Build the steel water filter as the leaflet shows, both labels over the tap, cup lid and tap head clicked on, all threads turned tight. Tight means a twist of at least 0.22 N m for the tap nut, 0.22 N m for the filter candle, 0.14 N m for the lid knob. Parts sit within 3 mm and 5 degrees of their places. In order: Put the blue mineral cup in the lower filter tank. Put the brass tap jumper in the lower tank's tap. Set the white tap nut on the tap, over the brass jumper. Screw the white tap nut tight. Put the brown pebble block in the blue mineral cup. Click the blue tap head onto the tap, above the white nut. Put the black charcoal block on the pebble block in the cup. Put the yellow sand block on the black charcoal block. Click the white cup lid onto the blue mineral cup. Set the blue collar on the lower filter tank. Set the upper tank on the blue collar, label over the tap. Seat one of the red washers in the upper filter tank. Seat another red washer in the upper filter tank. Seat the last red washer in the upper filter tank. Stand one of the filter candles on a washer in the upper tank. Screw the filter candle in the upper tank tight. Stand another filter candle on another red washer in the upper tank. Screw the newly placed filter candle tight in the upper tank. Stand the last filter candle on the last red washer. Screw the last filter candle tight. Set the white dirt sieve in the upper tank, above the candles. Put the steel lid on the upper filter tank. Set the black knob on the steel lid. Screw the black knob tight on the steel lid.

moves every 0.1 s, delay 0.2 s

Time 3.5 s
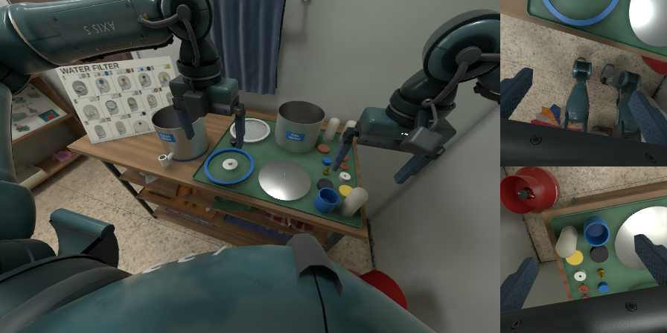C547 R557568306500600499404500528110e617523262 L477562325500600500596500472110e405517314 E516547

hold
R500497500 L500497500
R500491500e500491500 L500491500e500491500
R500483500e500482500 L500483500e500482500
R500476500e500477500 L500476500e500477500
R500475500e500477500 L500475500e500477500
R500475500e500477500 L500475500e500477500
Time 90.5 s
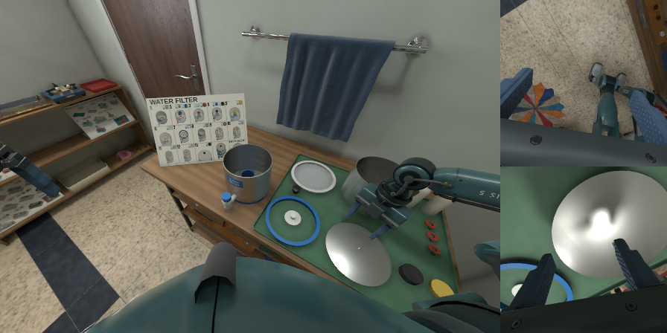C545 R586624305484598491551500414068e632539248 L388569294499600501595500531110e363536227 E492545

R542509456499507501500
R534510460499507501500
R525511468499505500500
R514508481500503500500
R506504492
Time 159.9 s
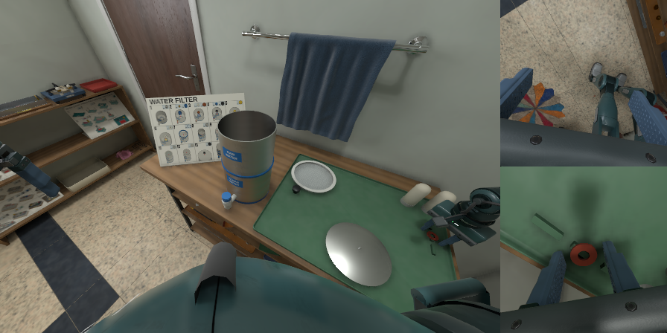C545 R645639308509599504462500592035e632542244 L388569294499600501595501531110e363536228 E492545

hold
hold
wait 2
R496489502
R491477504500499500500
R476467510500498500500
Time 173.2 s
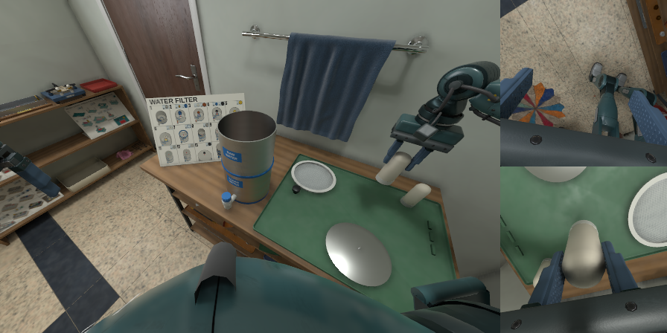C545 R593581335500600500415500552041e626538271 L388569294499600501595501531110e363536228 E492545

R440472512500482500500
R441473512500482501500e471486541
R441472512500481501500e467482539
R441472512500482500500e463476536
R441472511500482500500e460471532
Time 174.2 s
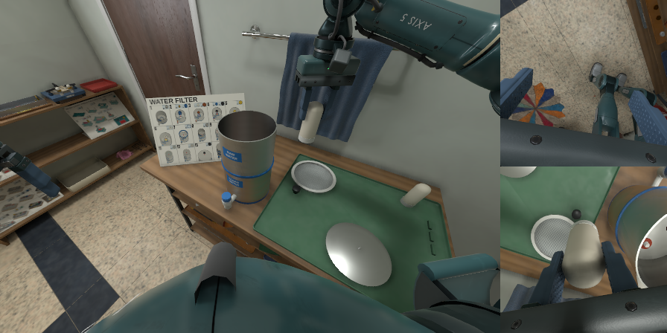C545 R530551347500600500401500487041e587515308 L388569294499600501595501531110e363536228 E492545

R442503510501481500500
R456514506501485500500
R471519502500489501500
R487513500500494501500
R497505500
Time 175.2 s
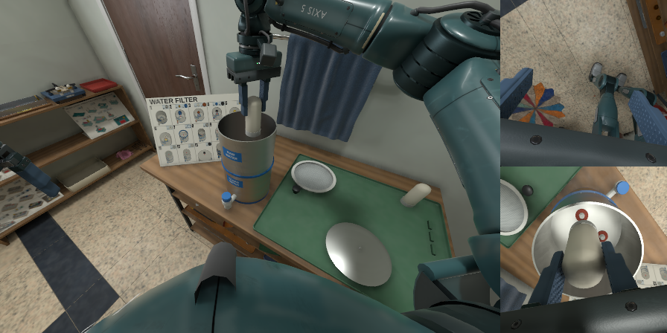C545 R500558352500600500411500453041e564516316 L388569294499600501595501531110e363536228 E492545

R501547501
R500546500e506518503
R500538500
R500523500
R500510500
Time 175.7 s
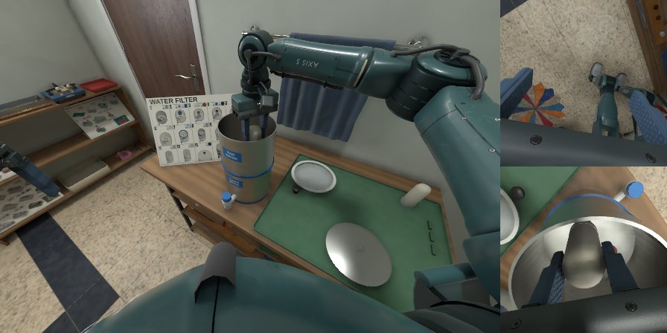C545 R501579352500600500411500454041e568527318 L388569294499600501595501531110e363536228 E492545

hold
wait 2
R499500500
R498500501
R498501501
R499503501
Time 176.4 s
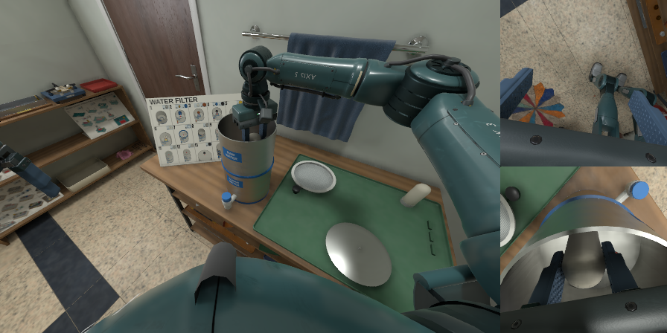C545 R500581352500600500411500454041e568528318 L388569294499600501595501531110e363536228 E492545

R500505500
R500505500
R500499501
hold
hold
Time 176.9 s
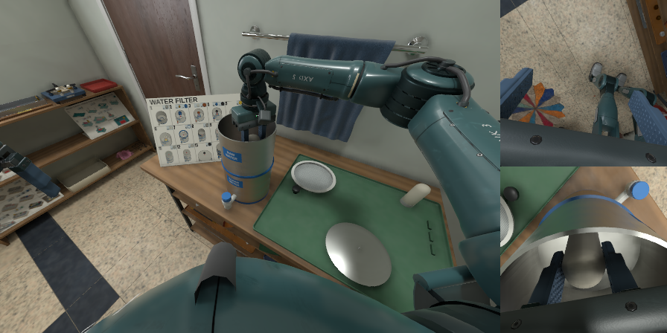C545 R500583352500600500411500454041e567529318 L388569294499600501595501531110e363536227 E492545

hold
hold
hold
R500500499
R499500498
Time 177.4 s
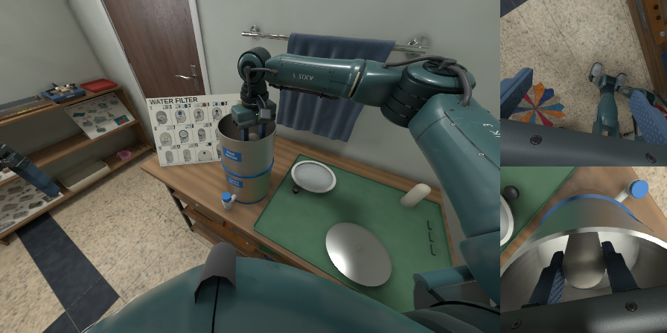C545 R500582353500600500411500454041e567528318 L388569294499600501595501531110e363536228 E492545

hold
R500501500
R501501501
hold
R500500501
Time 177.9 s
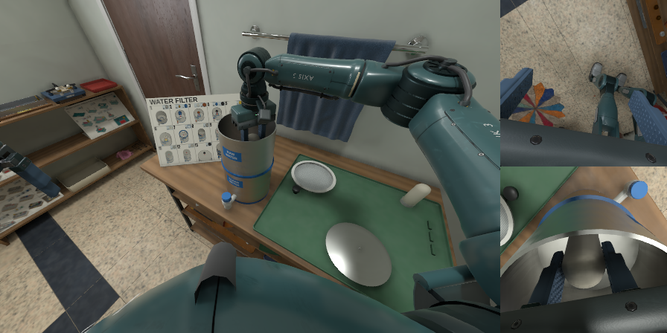C545 R500582352500600500411500454041e567528318 L388569294499600501595501531110e363536228 E492545

R499500500
hold
R499500499
R500501499
R500502500
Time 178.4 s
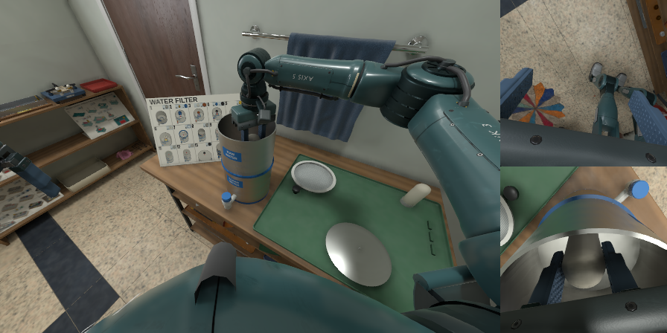C545 R500582352500600500411500454041e567528318 L388569294499600501595501531110e363536228 E492545

R500503500
R500502500
R500502500
hold
hold
R500503500500525500500
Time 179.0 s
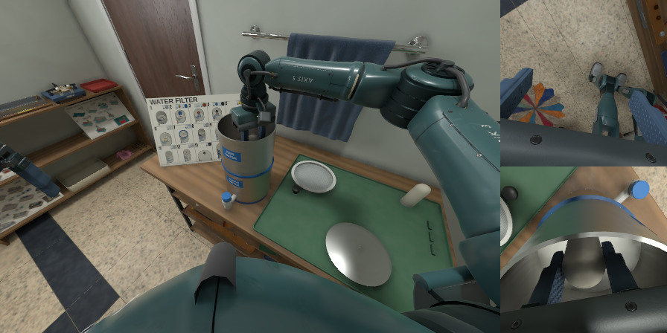C545 R500583352500600500411500454041e567529318 L388569294499600501595501531110e363537228 E492545

R500504500500550500500
R500505500500560500500
R501506500500562501500
R501506500500561501500
R501506500500562501500e502496499
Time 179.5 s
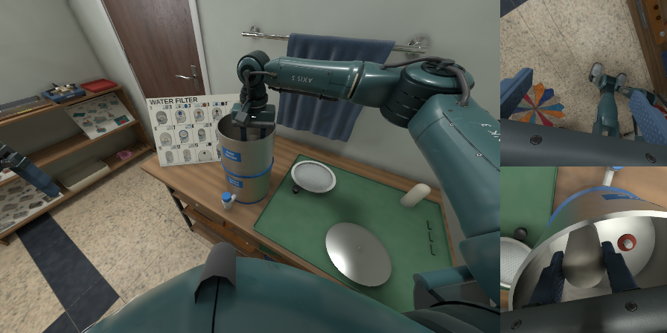C545 R500583353500600500405500531041e567528318 L388569294499600501595501531110e363537228 E492545

R501506500500562501500e501495499
R501506500500561501500e502497499
R501506500500561502500e503497499
R501506500500562502500e503497499
R501506500500562502500e504499499
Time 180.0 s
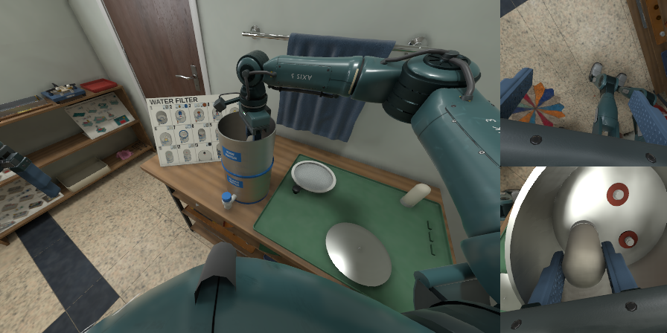C545 R500583353501600500485501599041e566525318 L388569294499600501595501531110e363537228 E492545

R501506500500561501500
R501506499500562501500
R501506499500563501500
R501506499500562501500
R501505499500562501500
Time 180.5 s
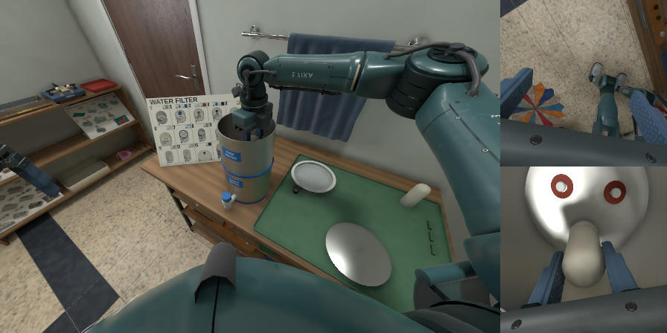C545 R500583353500600500589500546041e566523317 L388569294499600501595501531110e363536228 E492545

R500505499500561501500e500493498
R500505499500562501500
R500505499500561502500
R500505499500562502500
R499505499500562502500
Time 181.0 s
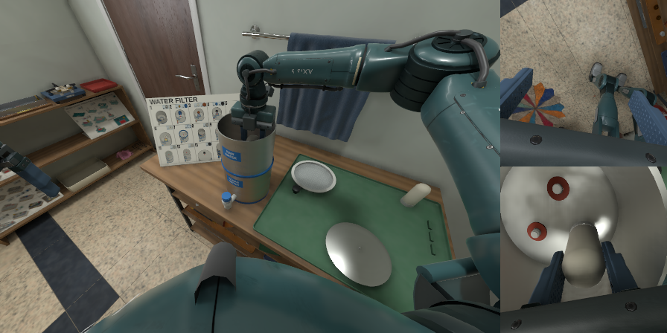C545 R500583353501600500580499441041e565519317 L388569294499600501595501531110e363536228 E492545

R499506499501558502510
R499506499501536501509
R499503500501514501500
hold
R500499500500496501500
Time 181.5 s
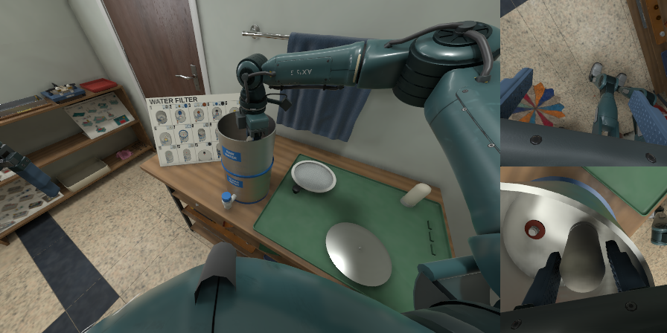C545 R500585352501600500526500404050e565518316 L388569294499600501595501531110e363536228 E492545

R501498500500476500500
R501497500500454500500
R500497500500442500500e502503501
R500499500500440499500
R500500500501440499500
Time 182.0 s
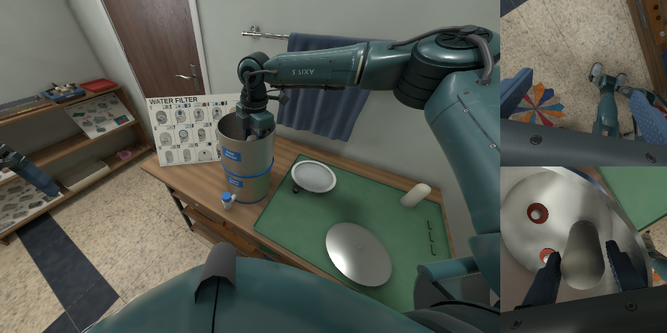C545 R500584352500600500581500442050e566519316 L388569294499600501595501531110e363537228 E492545

R500501500501440500500
R500500500500441500500
R500500500500440499500
R500500500500440499500
R500500500500440499500
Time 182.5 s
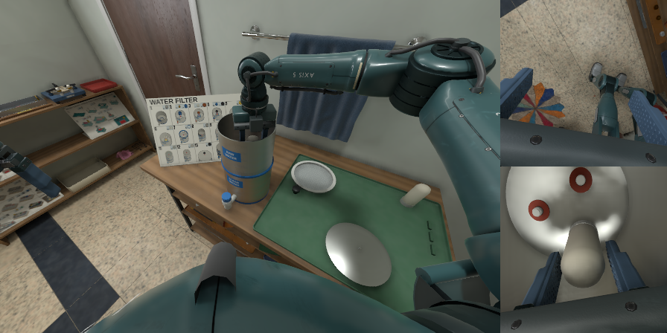C545 R500584352500600500593500536050e567523317 L388569294499600501595501531110e363537228 E492545

R500500501500439500500
R500501500500440500500
R501500500501440500500e500502501
R500500500501440499500
R500500500500440499500
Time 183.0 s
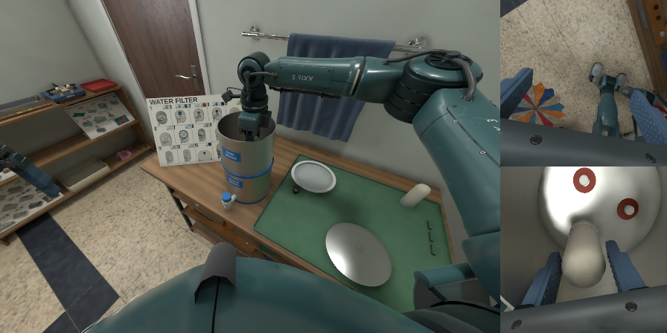C545 R500584352500600500499500600050e567526318 L388569294499600501595501531110e363536228 E492545

R500501500500440500500
R500501500500440500500
R500500500500440499500
R499500500500439499500
R500500500500440499500
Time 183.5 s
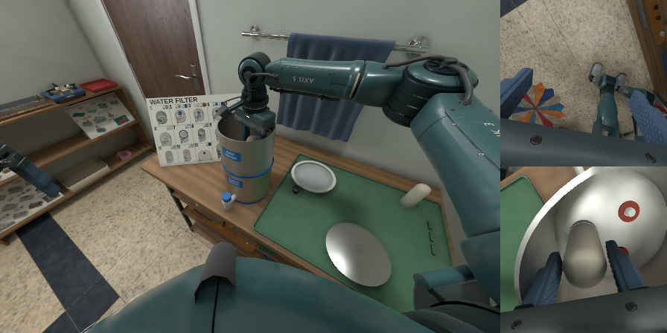C545 R500584352500600500416500554050e567528318 L388569294499600501595501531110e363536228 E492545

R500500500500440500500e500500500
R500500500500445500460
R500500500500464500460
R500500500500486500460
R500500500500498500460
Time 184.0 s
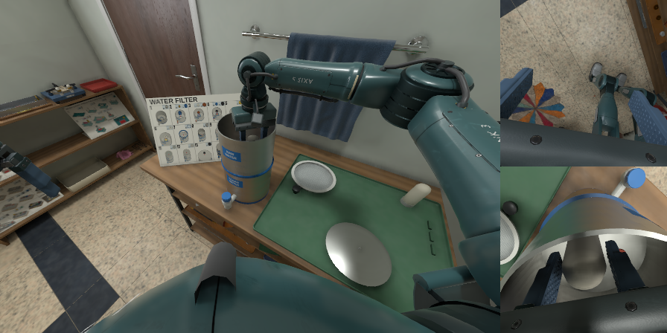C545 R500584352500600500408500461042e567529318 L388569294499600501595501531110e363536228 E492545

R500500500500504500490
R500501500500525500490
R500503500500546500490
R500504500500557500500
R501505500500559500500
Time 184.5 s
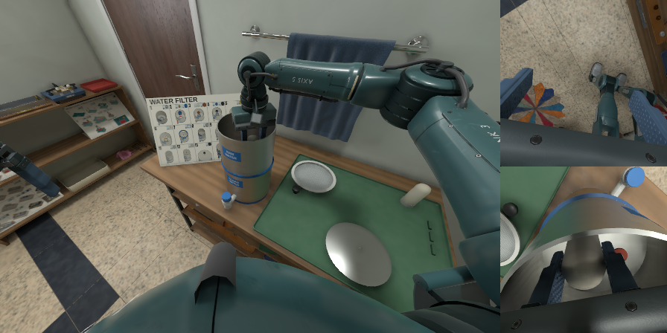C545 R500584352500600500400500493041e567529318 L388569294499600501595501531110e363536228 E492545

R501505500500560501500
R501505500500560501500e502496499
R501505500500559501500
R501505500500560501500
R501505500500560501500
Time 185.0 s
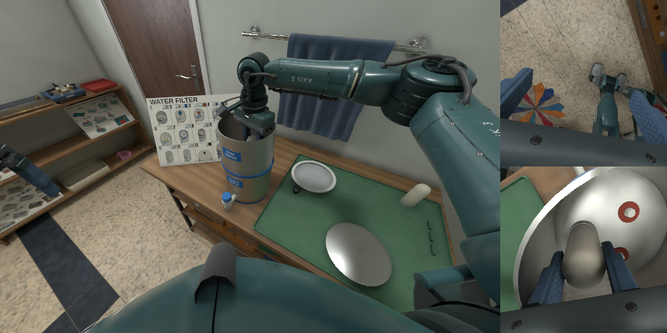C545 R500584353501600500447500585041e567527318 L388569294499600501595501531110e363537228 E492545

R501505500500559501500
R501505500500559502500
R501505500501560502500e502495499
R501505499501560501500
R501505499500560501500
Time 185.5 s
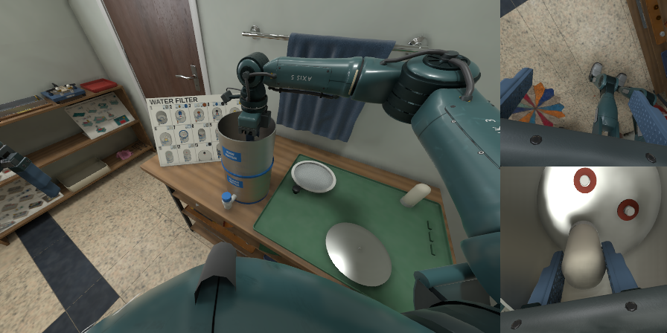C545 R500584353500600500551500586041e566525318 L388569294499600501595501531110e363536228 E492545

R501505499500559501500
R500505499500559501500
R500505499500559501500
R500504499500559501500e501493498
R500504499501560501500
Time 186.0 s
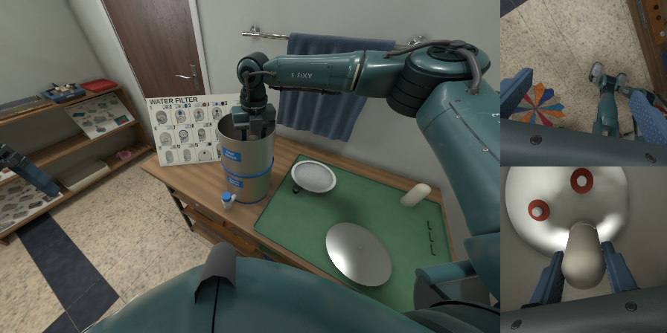C545 R500584353501600500599499484041e566522317 L388569294499600501595501531110e363536228 E492545

R500504499501559501500
R500504499501560502500
R499504500501556502500
R499504500501535501500
hold
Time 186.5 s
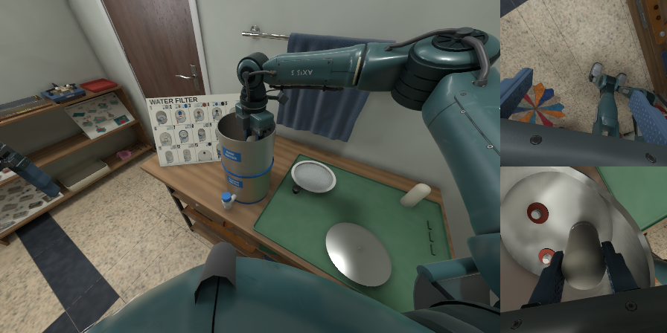C545 R500584353501600499537499407041e565519316 L388569294499600501595501531110e363536228 E492545

R499504500501502501500
hold
R500500500500500500500
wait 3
R500500500500500500510
R500500500500500500509
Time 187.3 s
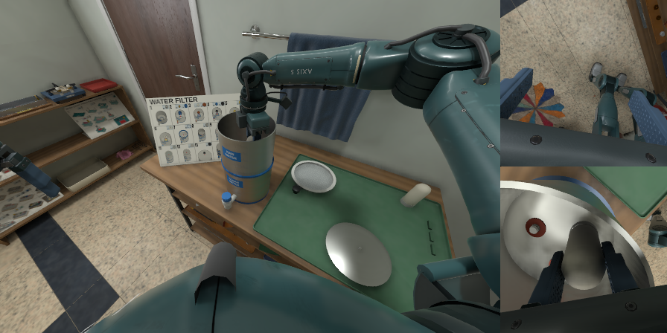C545 R500584352501600499532499405041e565519316 L388569294499600501595501531110e363536228 E492545

hold
hold
R500500500500498500500
R499500500501480501500
R499500500501457501500
R500500500501444500500
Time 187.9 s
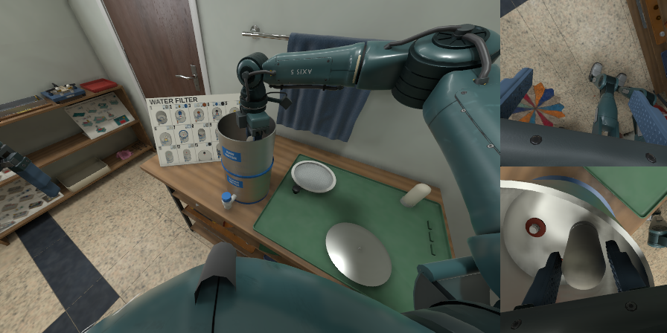C545 R500584352501600499536499407050e565519316 L388569294499600501595501531110e363536228 E492545

R500500499500441499500
R500500499500440499500
R500500500500441500500
R501500500500441500500
R501500500501441499500
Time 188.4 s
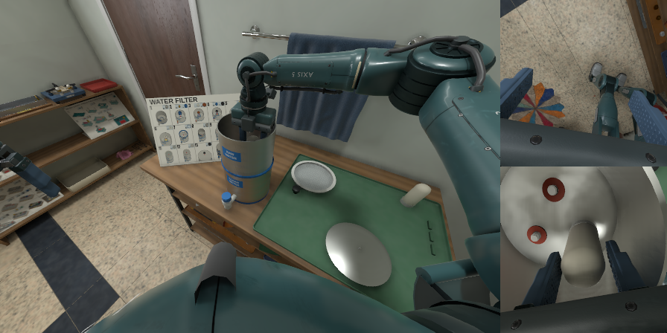C545 R500584352500600500600500493050e566523317 L388569294499600501595501531110e363536228 E492545

R500500500501441499500
R500501500500441499500e499503501
R500500501500441500500
R500500500500440500500
R500500500500441499500
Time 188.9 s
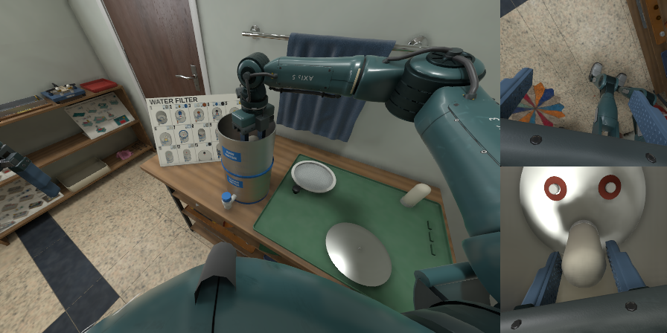C545 R500584352500600500552500585050e567525318 L388569294499600501595501531110e363536228 E492545

R500501500500441499500
R500500500500440500500
R500500500500440500500
R500500500500441500500
R500501500500441499500e499500500
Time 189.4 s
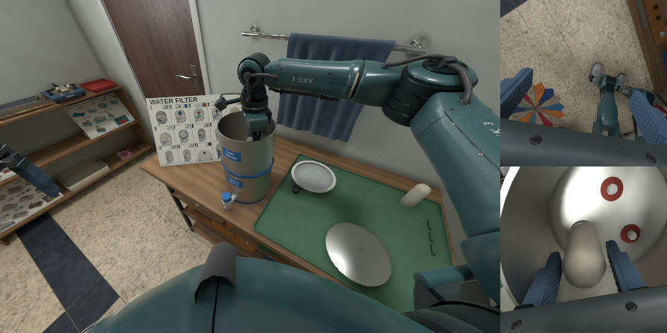C545 R500584352500600500449500586050e567528318 L388569294499600501595501531110e363536228 E492545

R500500500501441499500
R499499500501441500500
R500500500500441499500
R500500500500443499460
R500500499500460500460
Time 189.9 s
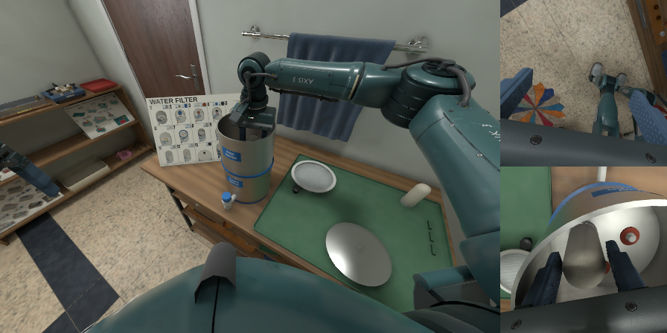C545 R500584352500600500400500494050e567529318 L388569294499600501595501531110e363536228 E492545

R500501500500483500460
R500501500500497500490
R500501500500501500490
R500502500500520500490
R500503500500543500500
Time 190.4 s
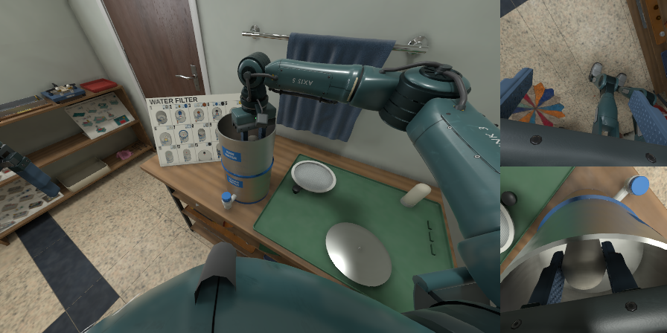C545 R500584352500600500408500460041e567530318 L388569294499600501595501531110e363536228 E492545

R501504500500556500500
R501505500500560501500e500496500
R501505500499561501500
R501505500500560501500
R501505500500560501500
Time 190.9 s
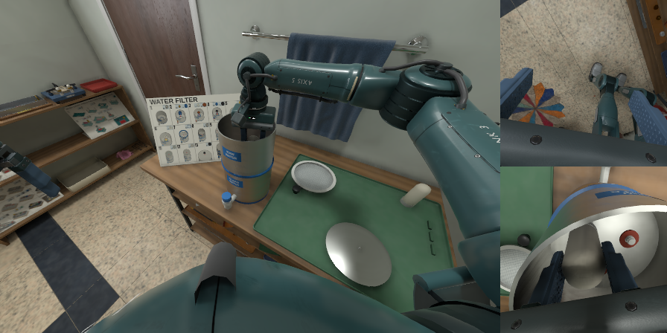C545 R500584352501600500409500541041e567529318 L388569294499600501595501531110e363536228 E492545

R502506500500560502500
R502505499500561502500
R502506499500560502500e503496499
R502506499500560501500
R502505499500560501500
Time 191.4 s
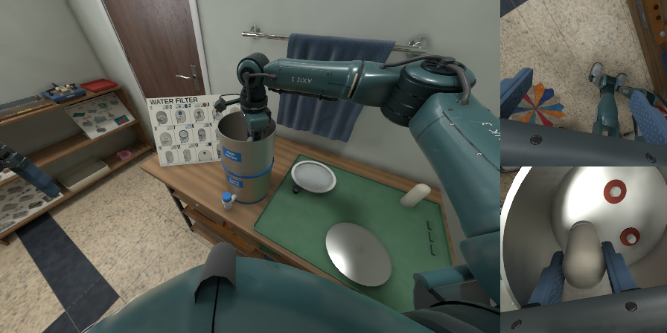C545 R500584352501600500494500600041e567527318 L388569294499600501595501531110e363537228 E492545

R502505499501560501500
R502505499501561501500
R502505499500561501500
R502505499500561501500
R501505499500560501500
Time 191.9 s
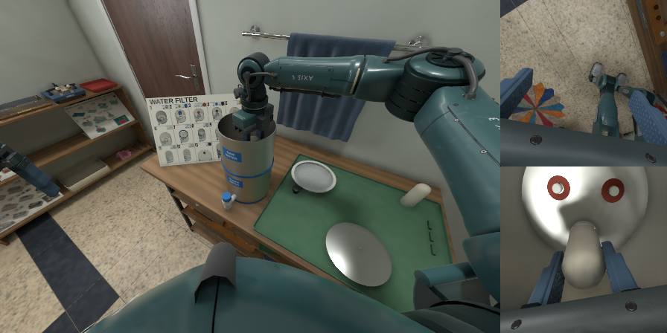C545 R500584352500600500586500552041e567524317 L388569294499600501595501531110e363536228 E492545

R501505499500560501500e500494499
R501505499500561501500e501493498
R501505499500560501500e502494498
R500505499500560501500
R500505499501559501500
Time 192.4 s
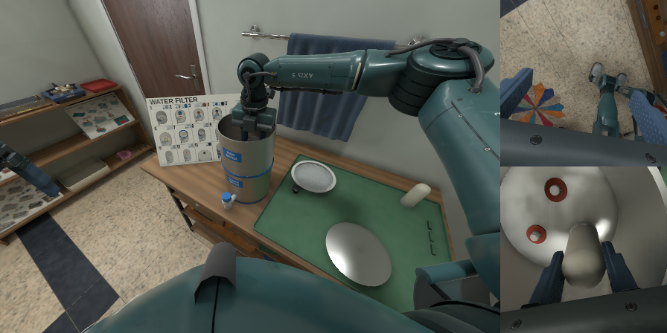C545 R500584352501600500586499448041e566521317 L388569294499600501595501531110e363536228 E492545

R500505500501540501500
R500505500501518501500
hold
hold
R500500500500500500500
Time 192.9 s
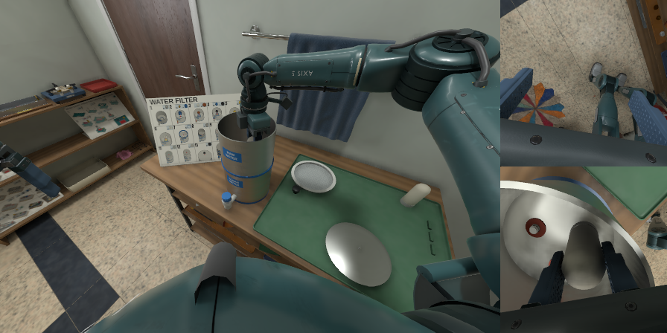C545 R501585352501600499533499406041e566520317 L388569294499600501595501531110e363536228 E492545

hold
hold
hold
R500500500500500500510
R500500500500500500509
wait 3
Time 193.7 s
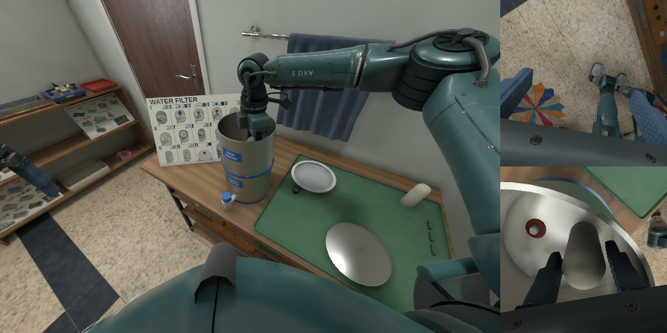C545 R501585352501600499533499406050e566520316 L388569294499600501595501531110e363536228 E492545

R500500500501485501500
R500500500501462501500
R500500500500446500500
R500500500500442499500
R500500500501442500500
R500501500500441500500
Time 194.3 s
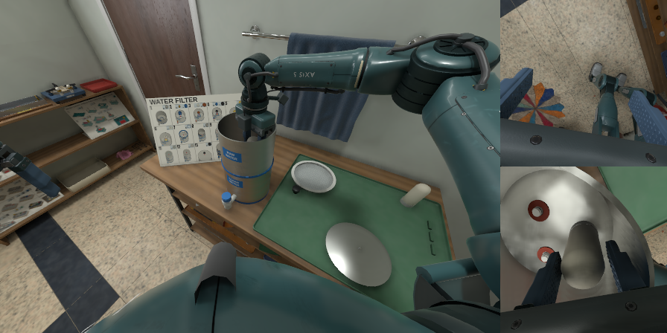C545 R500584352500600500579500439050e567522317 L388569294499600501595501531110e363536228 E492545

R501500500500440499500
R500500500500441499500
R500501500500441500500
R500500500500441500500e501502500
R500500500501441500500
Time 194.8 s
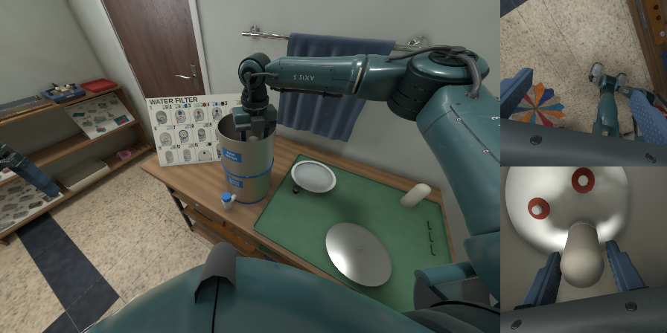C545 R500585352500600500586500552050e568526318 L388569294499600501595501531110e363536228 E492545

R500500500501441499500
R500500500500440499500
R500500500500441500500
R500501500500441500500
R500500500500441499500
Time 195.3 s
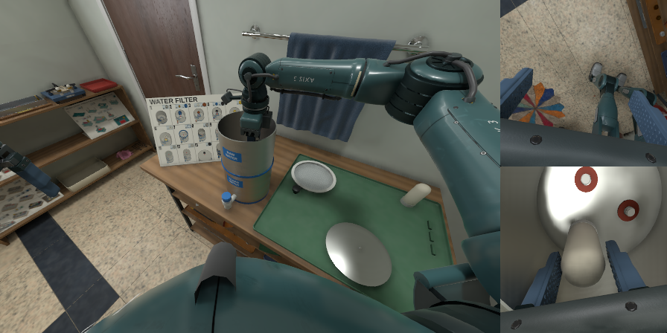C545 R500584352500600500494500600050e568527318 L388569294499600501595501531110e363536228 E492545

R500500500500441499500
R500500500500440500500
R500500500500441500500e500499500
R500500500501441499500
R500500500501441499500
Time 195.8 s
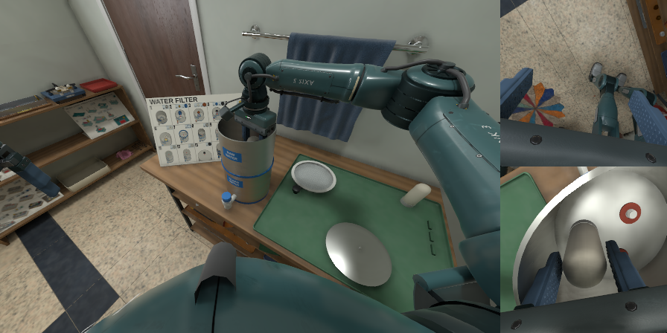C545 R500584352500600500413500550050e568529318 L388569294499600501595501531110e363536228 E492545

R500500500500442499460
R500500500500456500460
R500501500500480500460
R501501500500495500460
hold
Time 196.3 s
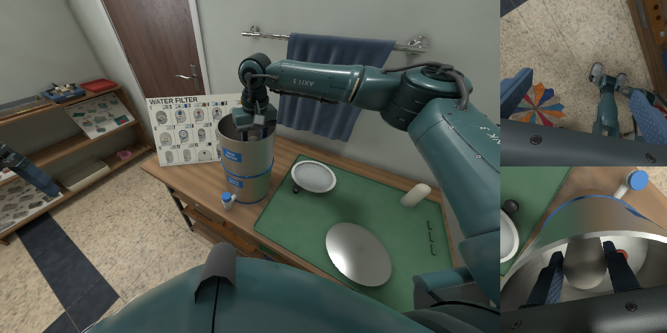C545 R500584352500600500408500460041e568530318 L388569294499600501595501531110e363536228 E492545

R501502500500515500500
R501503500499538500500
R501504500499554500500
R501505500499559501500
R501506500499559501500
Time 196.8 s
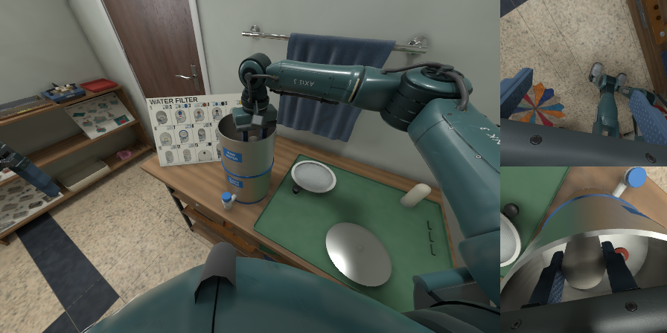C545 R500584352500600501400500504041e568530318 L388569294499600501595501531110e363536228 E492545

R501506500500560501500e502497499
R501506500500559502500e501497500
R501506500500559502500e503497499
R501506500500559502500e504500499
R501506500500559502500e504500499
